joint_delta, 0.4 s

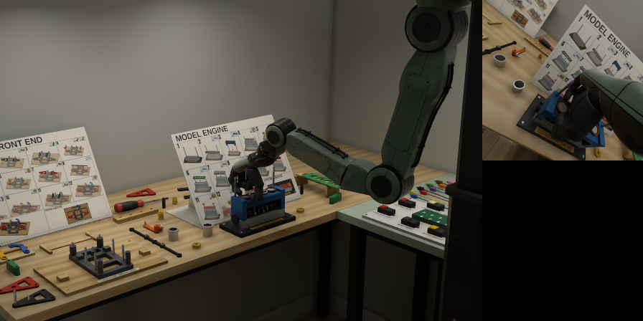R joints -13 8 102 -9 -72 13, 623 118 915, 3 0 -100, 100 0 3, 22, tips 22 27 128, 22 84 130, 8 52 90, -13 49 80. Torso joints 748. Base. Camera -926 1419 1648, 74 -61 -29, -64 -77 0

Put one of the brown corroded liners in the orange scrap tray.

R500500500500500500491t500506500i501492500m500500500r500500500 B500500500
